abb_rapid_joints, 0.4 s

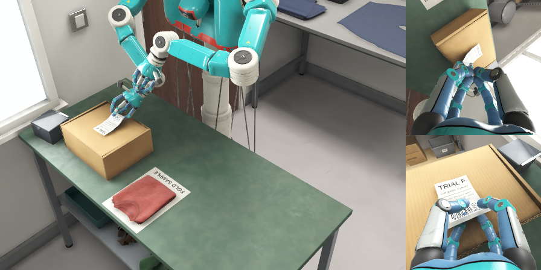R joints 62 6 -100 72 15 -87 -100, 501 -49 148, 77 -28 -58, -63 -50 -59, 21, tips 0 -18 123, 18 0 123, 0 17 123, -18 0 124. L joints 59 46 -62 116 -129 72 103, 472 102 327, 43 -30 -85, 85 44 28, 5, tips 0 9 123, 9 0 124, 0 -9 123, -9 0 123. Torso joints 657. Base. Camera 1192 1290 1257, -50 -58 -64, -74 67 -3
T_ROB_R: MoveAbsJ [62.2,5.9,-99.7,71.9,14.5,-86.5,-100.4], vmax, fine, tool0;
T_ROB_R: g_MoveTo 21.5;
T_ROB_R: Set_thumb [0.0,-17.6,123.2];
T_ROB_R: Set_index [17.5,0.0,122.7];
T_ROB_R: Set_middle [0.0,17.3,122.7];
T_ROB_R: Set_ring [-17.8,0.0,123.8];
T_ROB_L: MoveAbsJ [59.0,46.0,-61.6,116.3,-128.6,71.6,103.5], vmax, fine, tool0;
T_ROB_L: g_MoveTo 4.9;
T_ROB_L: Set_thumb [0.0,9.3,123.4];
T_ROB_L: Set_index [9.1,0.0,123.8];
T_ROB_L: Set_middle [0.0,-8.9,123.1];
T_ROB_L: Set_ring [-8.9,0.0,122.9];
Set_torso [656.6];
Set_base [0.0,0.0,0.0];

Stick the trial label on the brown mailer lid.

T_ROB_R: MoveAbsJ [62.2,5.1,-99.5,68.8,14.1,-84.9,-100.2], vmax, fine, tool0;
T_ROB_R: g_MoveTo 21.1;
T_ROB_R: Set_thumb [0.0,-17.4,123.0];
T_ROB_R: Set_index [16.9,0.0,122.8];
T_ROB_R: Set_middle [0.0,16.7,123.0];
T_ROB_R: Set_ring [-17.6,0.0,122.8];
T_ROB_L: MoveAbsJ [56.9,40.7,-67.3,99.1,-129.7,50.4,81.6], vmax, fine, tool0;
T_ROB_L: g_MoveTo 4.2;
T_ROB_L: Set_thumb [0.0,9.6,123.0];
T_ROB_L: Set_index [8.7,0.0,123.6];
T_ROB_L: Set_middle [0.0,-8.2,123.4];
T_ROB_L: Set_ring [-8.9,0.0,123.1];
Set_base [0.2,0.0,0.0];
